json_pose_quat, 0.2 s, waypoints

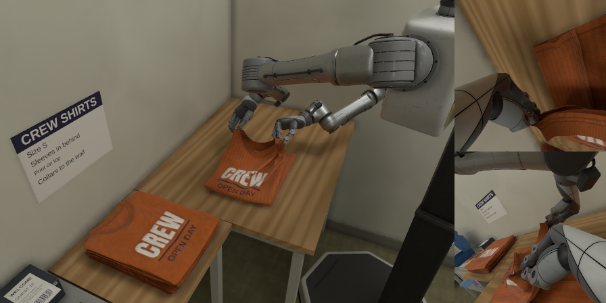R 463 97 136, -33 85 -41, 92 39 7, 0, tips 16 38 135, 25 50 134, 7 53 136, -12 51 131. L 640 157 136, -24 88 -42, -73 11 67, 0, tips 18 -46 134, 27 -55 136, 5 -53 135, -11 -51 132. Base. Camera -167 1043 854, 57 -59 -56, -72 -70 0
{"right": {"position": [0.463, 0.097, 0.136], "rotation": [0.435, -0.446, -0.712, -0.324], "gripper": 0.000, "thumb": [0.016, 0.038, 0.135], "index": [0.025, 0.050, 0.134], "middle": [0.007, 0.053, 0.136], "ring": [-0.012, 0.051, 0.131]}, "left": {"position": [0.640, 0.157, 0.136], "rotation": [0.126, -0.409, 0.736, 0.525], "gripper": 0.000, "thumb": [0.018, -0.046, 0.134], "index": [0.027, -0.055, 0.136], "middle": [0.005, -0.053, 0.135], "ring": [-0.011, -0.051, 0.132]}, "base": [0.000, 0.000, 0.000]}

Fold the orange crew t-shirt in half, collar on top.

{"right": {"thumb": [0.022, 0.082, 0.111], "index": [0.018, 0.028, 0.123], "middle": [0.005, 0.038, 0.127], "ring": [-0.012, 0.052, 0.131]}, "left": {"thumb": [0.024, -0.087, 0.110], "index": [0.018, -0.029, 0.122], "middle": [0.005, -0.040, 0.127], "ring": [-0.011, -0.052, 0.132]}}
